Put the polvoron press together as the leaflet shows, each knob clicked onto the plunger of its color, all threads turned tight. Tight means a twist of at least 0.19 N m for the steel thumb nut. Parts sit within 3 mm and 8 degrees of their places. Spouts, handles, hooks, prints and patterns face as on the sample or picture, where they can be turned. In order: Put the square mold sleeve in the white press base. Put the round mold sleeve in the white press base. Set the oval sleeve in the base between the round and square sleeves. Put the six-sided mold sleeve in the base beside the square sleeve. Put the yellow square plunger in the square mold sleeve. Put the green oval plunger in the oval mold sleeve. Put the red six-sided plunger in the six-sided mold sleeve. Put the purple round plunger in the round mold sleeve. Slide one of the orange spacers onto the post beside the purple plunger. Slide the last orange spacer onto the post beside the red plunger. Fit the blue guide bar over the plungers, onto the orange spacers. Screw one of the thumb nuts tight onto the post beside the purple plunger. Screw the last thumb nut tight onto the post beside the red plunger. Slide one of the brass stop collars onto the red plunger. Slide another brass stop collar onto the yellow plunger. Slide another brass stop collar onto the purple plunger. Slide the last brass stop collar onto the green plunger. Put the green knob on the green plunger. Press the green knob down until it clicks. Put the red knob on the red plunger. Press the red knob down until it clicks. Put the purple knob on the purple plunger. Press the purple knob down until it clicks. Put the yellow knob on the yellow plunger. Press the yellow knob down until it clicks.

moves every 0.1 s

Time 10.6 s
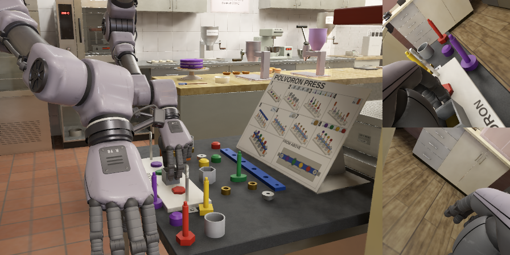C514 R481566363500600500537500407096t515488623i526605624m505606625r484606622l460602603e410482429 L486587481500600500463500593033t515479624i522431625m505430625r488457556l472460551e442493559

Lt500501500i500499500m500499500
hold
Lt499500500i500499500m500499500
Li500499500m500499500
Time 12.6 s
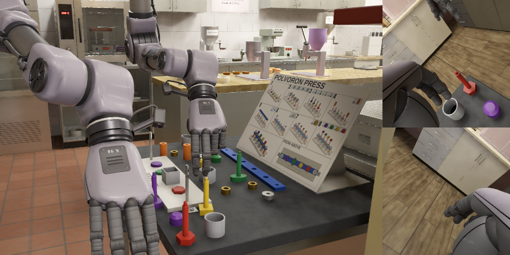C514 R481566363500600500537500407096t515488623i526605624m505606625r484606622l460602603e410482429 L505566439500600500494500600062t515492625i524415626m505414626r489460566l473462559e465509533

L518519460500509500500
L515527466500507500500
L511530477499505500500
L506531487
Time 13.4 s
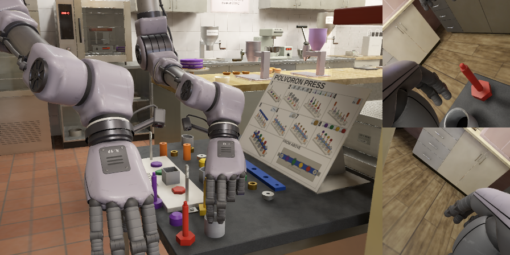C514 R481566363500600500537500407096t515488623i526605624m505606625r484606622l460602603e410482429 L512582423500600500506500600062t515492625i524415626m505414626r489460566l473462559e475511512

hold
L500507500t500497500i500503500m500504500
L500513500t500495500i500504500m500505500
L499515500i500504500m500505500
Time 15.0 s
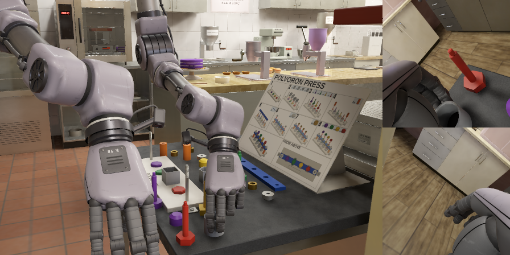C514 R481566363500600500537500407096t515488623i526605624m505606625r484606622l460602603e410482429 L512590423500600500506500600035t515480625i523430625m505432625r489460563l473462558e475510510

L500489500t501479495i499512497m500511496r500500497
L498478499l500500498
L495467499t502479495r500500497l500500498
L491459498
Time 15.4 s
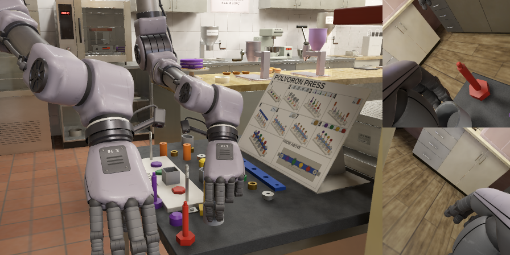C514 R481566363500600500537500407096t515488623i526605624m505606625r484606622l460602603e410482429 L511582423500600500506500600034t514480624i523430625m505432625r489460560l473462555e474511513

L489456497r500499497l500499498
L487459496500500500500
L488466496
L491474498m500510497r500499499l500499498
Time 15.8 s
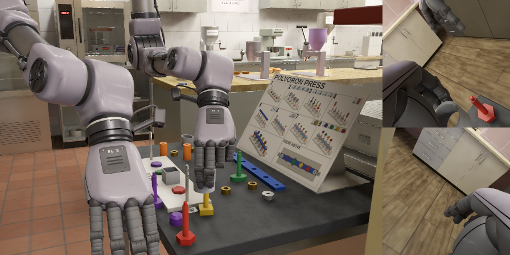C514 R481566363500600500537500407096t515488623i526605624m505606625r484606622l460602603e410482429 L506564422500600500506500600034t514480624i523430625m505432625r488459557l473461553e469511515

L496487499
L498495499
Lr500499499l500499499
hold
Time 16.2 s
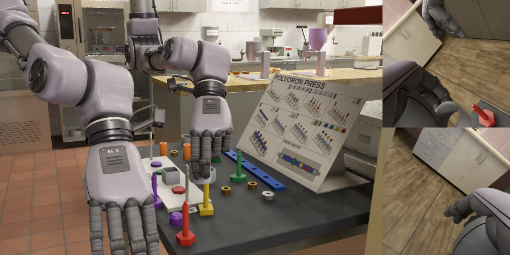C514 R481566363500600500537500407096t515488623i526605624m505606625r484606622l460602603e410482429 L504561421500600500506500600034t514480624i523430625m505432625r488458556l472460551e467511515

hold
B495500500
B486501500
B475501500
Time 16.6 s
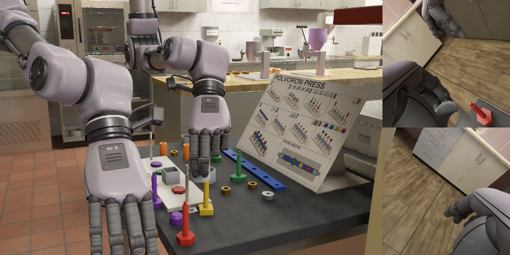C514 R480565366500600500537500407096t515488623i526605624m505606625r484606622l460602603e410482431 L503561424500600500506500600034t514480624i523430625m505432625r488457556l472460551e467511517

B465502500
B455502500
B447503500
B440503500
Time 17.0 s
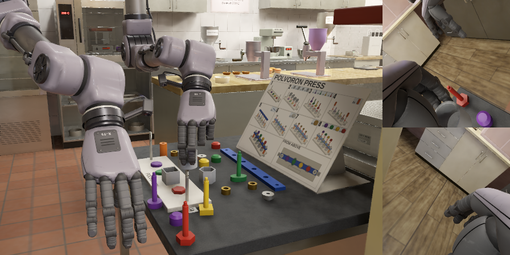C514 R473566385500600500537500407096t515488623i526605624m505606625r484606622l460602603e404482448 L497561443500600500506500600034t514480624i523430625m505432625r488457556l472460551e461511534

B436503500
B432504500
B432504499
B431504499
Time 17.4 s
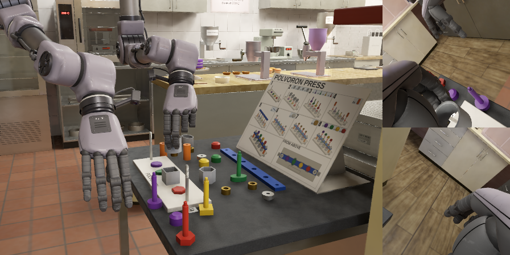C514 R464566412500600500537500407096t515488623i526605624m505606625r484606622l460602603e395482475 L488561470500600500506500600034t514480624i523430625m505432625r488457556l472460551e452511560

B431503500
B433503500
B439503500
B445503500
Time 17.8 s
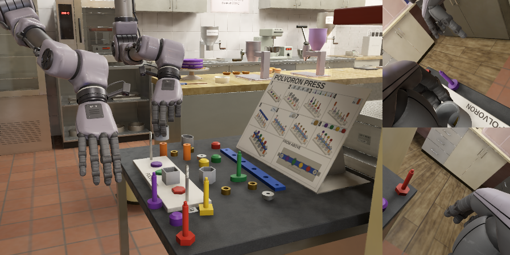C514 R455566438500600500537500407096t515488623i526605624m505606625r484606622l460602603e386482502 L479561496500600500506500600034t514480624i523430625m505432625r488457556l472460551e443511587

B452503500
B461502500
B471501500
B481501500
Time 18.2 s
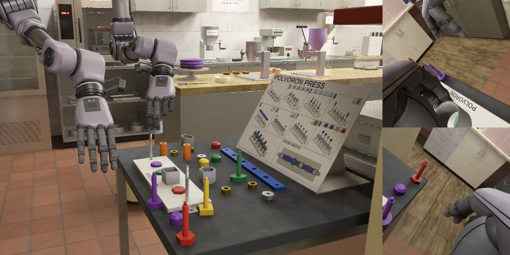C514 R451566452500600500537500407096t515488623i526605624m505606625r484606622l460602603e380482518 L474561510500600500506500600034t514480624i523430625m505432625r488457556l472460551e438511603

B491501500
hold
hold
hold
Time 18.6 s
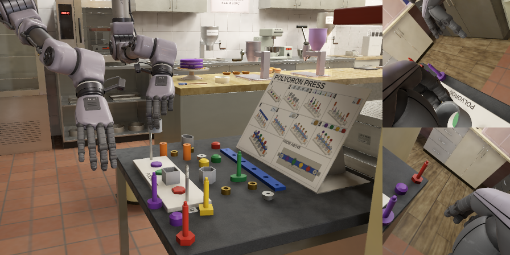C514 R450565453500600500537500407096t515488623i526605624m505606625r484606622l460602603e380482520 L474561512500600500506500600034t514480624i523430625m505432625r488457556l472460551e437511605

hold
hold
hold
L500512500t504479495
L500525499
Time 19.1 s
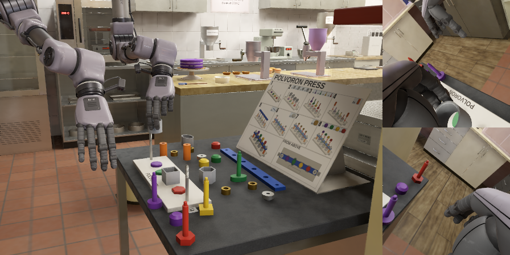C514 R450566454500600500537500407096t515488623i526605624m505606625r484606622l460602603e380482520 L474562512500600500506500600034t515480624i523430625m505432625r488457556l472460551e437511605

L500537498
L501542498
L501539500
L500529500
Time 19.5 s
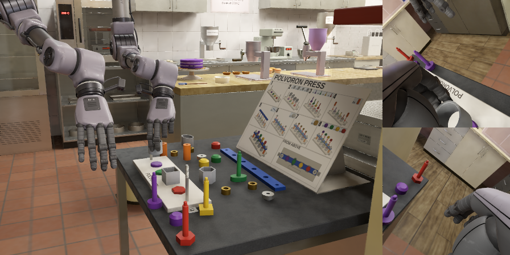C514 R450566454500600500537500407096t515488623i526605624m505606625r484606622l460602603e380482520 L474579512500600500506500600034t516480625i523430625m505432625r488457556l472460551e438511603

L500516500t501479495
hold
hold
hold
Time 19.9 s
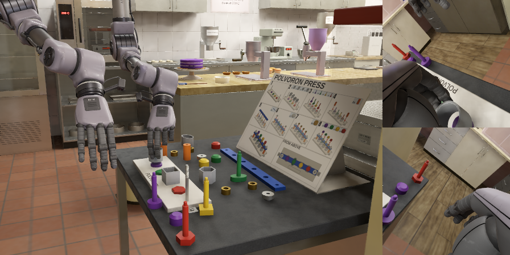C514 R450566454500600500537500407096t515488623i526605624m505606625r484606622l460602603e380482520 L474583512500600500506500600034t516480624i523430625m505432625r488457556l472460551e438511602

L500500500
L501501499
L501503499
L501505499
L501506500
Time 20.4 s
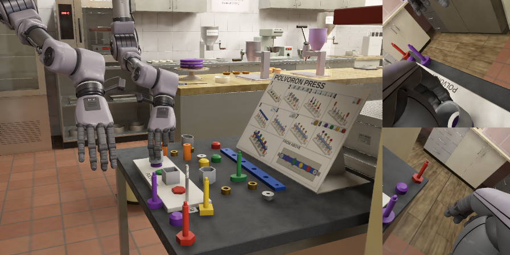C514 R450566454500600500537500407096t515488623i526605624m505606625r484606622l460602603e380482520 L474584511500600500506500600034t516480624i523430625m505432625r488457556l472460551e439511601

L500505500
L500504500t500479495
L499505500
L500505500
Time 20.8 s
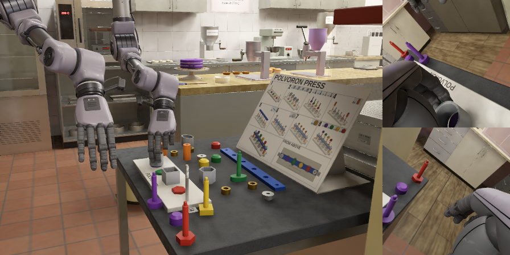C514 R450566454500600500537500407096t515488623i526605624m505606625r484606622l460602603e380482520 L474586511500600500506500600034t514480624i523430625m505432626r488457556l472460551e439511600

L500505499
L501504499
L500500500
hold
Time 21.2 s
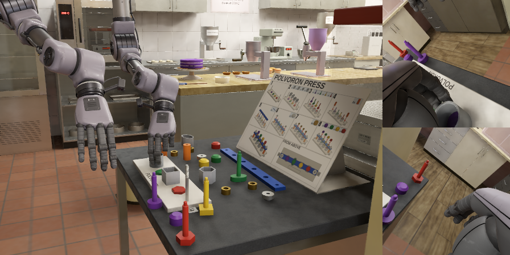C514 R450566454500600500537500407096t515488623i526605624m505606625r484606622l460602603e380482520 L474587511500600500506500600034t514481624i522431625m505432625r488457556l472460551e439511600

hold
Lt503478495
hold
hold
L501500500t503479495i499510498m500509497
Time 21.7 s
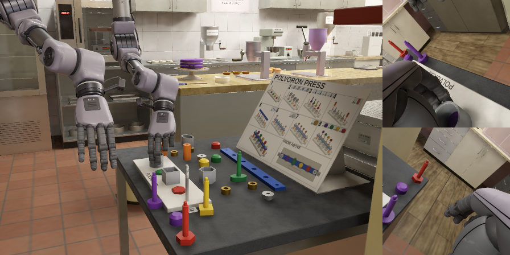C514 R450566454500600500537500407096t515488623i526605624m505606625r484606622l460602603e380482520 L474587511500600500506500600034t514481624i522431625m505432625r488457556l472460551e439511600

Lt501490498i500505499m500504499
L501499500t499500500i500501500m500501500
Lt499501500i500500499m500499500
L500499500i500499500
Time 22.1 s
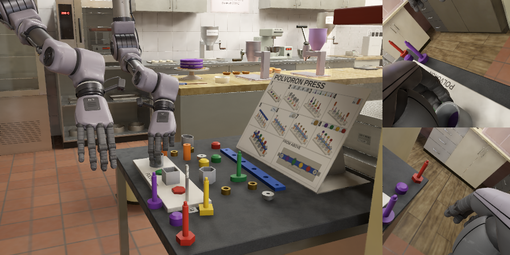C514 R450566454500600500537500407096t515488623i526605624m505606625r484606622l460602603e380482520 L475587511500600500506500600037t514483625i523430625m505431626r488457556l472460551e439511600

Lt500500499i500499500m500499500
Lt500501500i500498500m500498500
Lt500505500i501495500m500494499r500500501l500500501
L500497500t501507500i501491500m500489499r500501505l500501504
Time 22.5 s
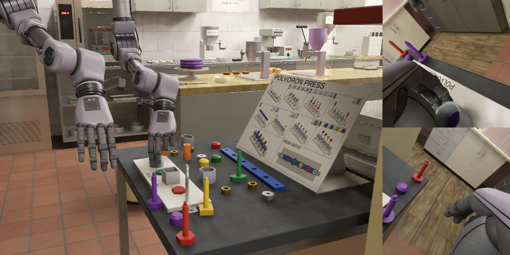C514 R450566454500600500537500407096t515488623i526605624m505606625r484606622l460602603e380482520 L475587511500600500506500600042t514484624i523427625m505428626r488457556l472460551e439511600

L500487501t501509500i501489500m500487500l500501504
L501478503500499500500t501509500i501489500m500488500r500501505l500501505
L505476513500496500500t500510500i501489500m500489500r500501505l500501504
L509481525500492500500t500506500r500501505l500501504
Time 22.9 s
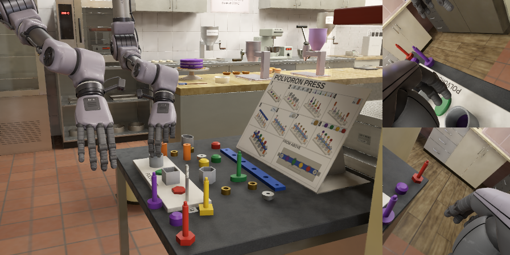C514 R450566453500600500537500407096t515488623i526605624m505606625r484606622l460602603e380482520 L475579513500600500504500600068t515496624i524413625m505413625r489459562l473461557e438511604

L513490537500489500500r500501503l500501503
L517496544500487500500t501500500
L518500548500486500500t500499500
L518501548500485500500r500500501
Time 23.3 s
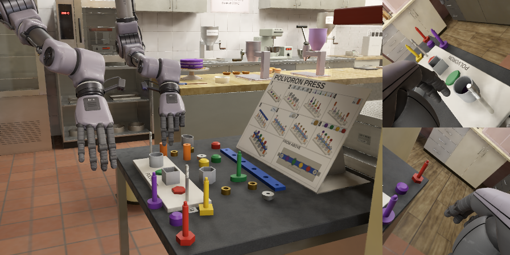C514 R450566454500600500537500407096t515488623i526605624m505606625r484606622l460602603e380482520 L482576530500600500486500599074t515498624i525409625m505409625r489460565l473462560e440509622

L518501549500485500500
L518500548500485500500
L517500547500486500500
L517501547500486500500
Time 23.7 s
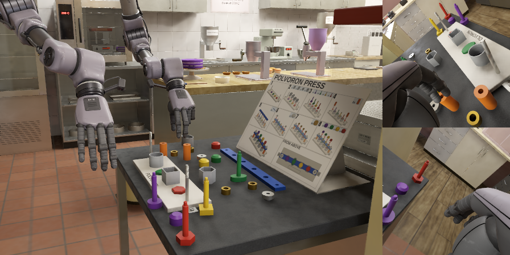C514 R450566454500600500537500407096t515488623i526605624m505606625r484606622l460602603e380482520 L489576548500600500467500594074t515498624i525409625m505409625r489460566l473462560e445502641

L518504547500486500500
L517508544500486500500
L512513533501490500500
L506516520501494500500
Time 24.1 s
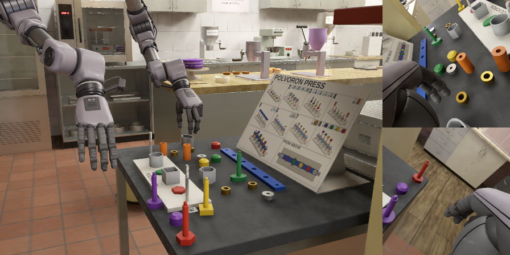C514 R450566454500600500537500407096t515488623i526605624m505606625r484606622l460602603e380482520 L496579568500600500449500586074t515498624i525409625m505409625r489460566l473462560e449495653

L503512508500497500500
hold
hold
hold
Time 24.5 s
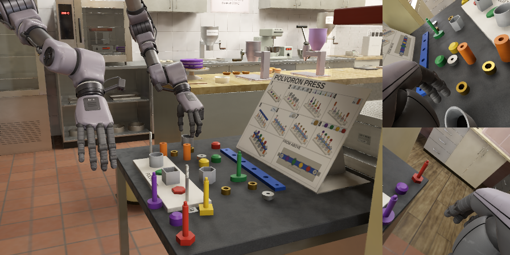C514 R450566454500600500537500407096t515488623i526605624m505606625r484606622l460602603e380482520 L497583571500600500446500584074t515498624i525409625m505409625r489460566l473462560e449495652

L500507500500498500500t500498500i500502500m500502500
L500514501500496500500t500494500i500505500m500505500
L499515500500496500500m500505500
L500513500500497499500t500495500i500505500m500505500
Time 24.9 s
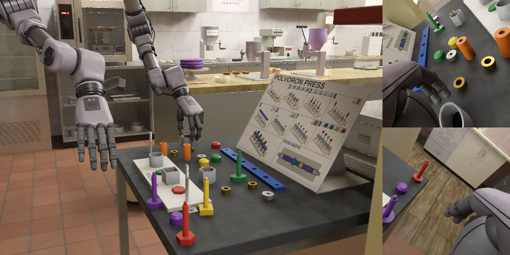C514 R450566454500600500537500407096t515488623i526605624m505606625r484606622l460602603e380482520 L497587571499600500442500582065t515493624i524413625m505413625r489460566l473462560e447497650

L501510500t500495500i500505500m500505500
L500507500500499500500t500495500i500505500m500505500
L500503500t500495500i500505500m500505500
Lt500496500i500505500m500505500
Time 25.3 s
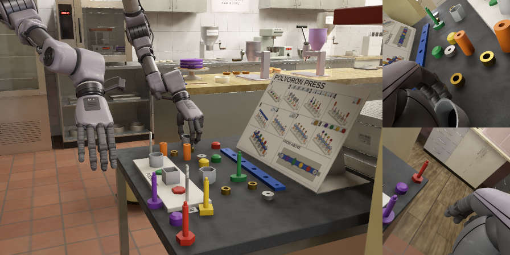C514 R450566454500600500537500407096t515488623i526605624m505606625r484606622l460602603e380482520 L497590571500600500441500581053t515488624i524419625m505419625r489460566l473462560e446498648

Lt500496500i500505500m500505500
L500500500t500496500i500505500m500505500
Lt500501500i500499500m500505500
Lt500497500i500501500m500501500
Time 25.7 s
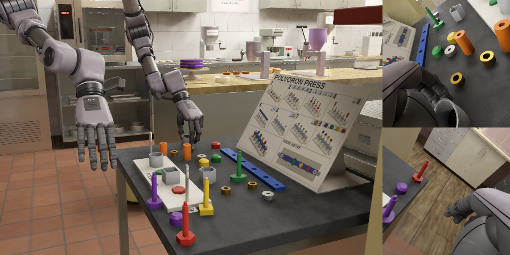C514 R450566454500600500537500407096t515488623i526605624m505606625r484606622l460602603e380482520 L497590571500600500441500581048t515487624i523422625m505424626r489460566l473462560e446498648

Lt501488499i500505500m500503499r500500498l500500498
Lt502479497i499510499m500507498r500500497
L500499500t502479496i499511498m500509497r500500497l500500497
L499491501500496500500t501479496i499513498m500510497r500500497
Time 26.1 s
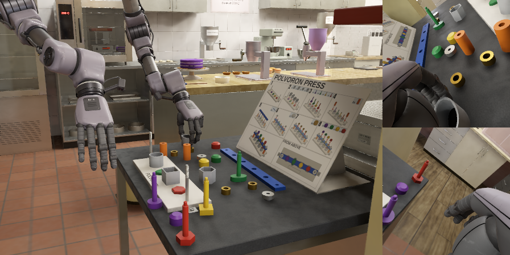C514 R450566454500600500537500407096t515488623i526605624m505606625r484606622l460602603e380482520 L497590571500600500441500581045t515483624i523422626m505425625r489460564l473462557e446498648

L499482502500490500500r500500497l500500498
L498479503500485500500i499513498r500500497l500500498
L498481503500482500500t502480496r500500497l500500498
L497483503500480500500
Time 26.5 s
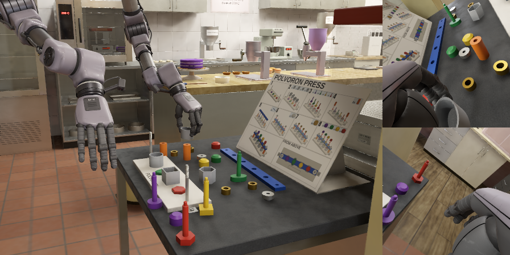C514 R450566454500600500537500407096t515488623i526605624m505606625r484606622l460602603e380482520 L496582572500600500426500568045t514483624i523422626m505425625r489460560l473462555e443496651

L497486503500480500500r500499497l500499498
L497488503500481500500
L497488503500481500500
L497489503500480500500t503480496r500499499l500499498
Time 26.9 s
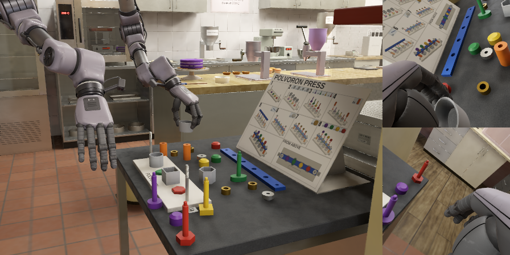C514 R450566454500600500537500407096t515488623i526605624m505606625r484606622l460602603e380482520 L495576574500600500410500544045t514483624i523422626m505425625r488459557l473461553e438497651

L497490503500480500500
L497491503500480500500
L497492503501480500500
L497493503501480500500
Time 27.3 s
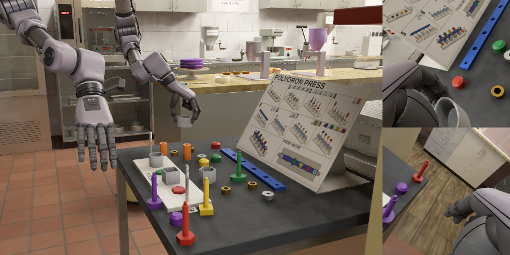C514 R450566454500600500537500407096t515488623i526605624m505606625r484606622l460602603e380482520 L494573575500600499402500519045t515483624i523422626m505425625r488458556l472460551e433499648

L497494503500480500500
L497495504500481500500
L497496503500481500500
L498497502500481500500
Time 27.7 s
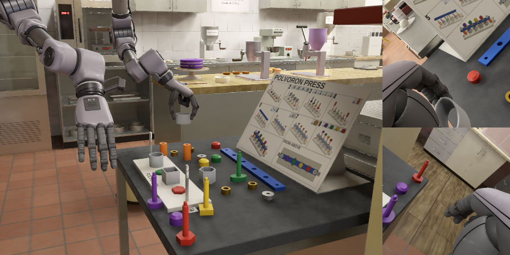C514 R450566454500600500537500407096t515488623i526605624m505606625r484606622l460602603e380482520 L493570577500600499401500487045t515483624i523422626m505425625r488458556l472460551e429501643

L498500503501481500500
L498506503501484500500
L498510502500488500500
L499507501500494500500
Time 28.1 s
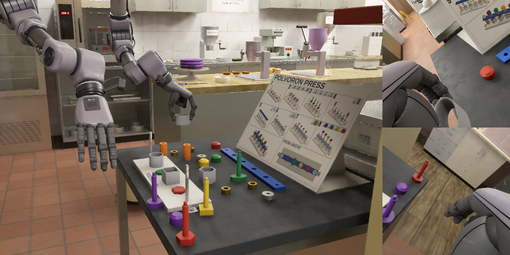C514 R450566454500600500537500407096t515488623i526605624m505606625r484606622l460602603e380482520 L492572578500600499407500464045t515483624i523422626m505425625r488458556l472460551e428504637

L500503501501498500500
hold
L500500500500500500500
hold
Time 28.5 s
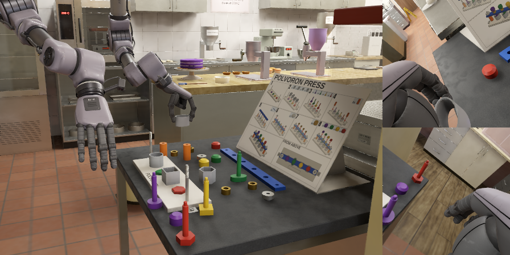C514 R450566454500600500537500407096t515488623i526605624m505606625r484606622l460602603e380482520 L492573578500600500408500462045t515483624i523422626m505425625r488458556l472460551e428504637

B505497500
B514492500
B524486500
B534481499
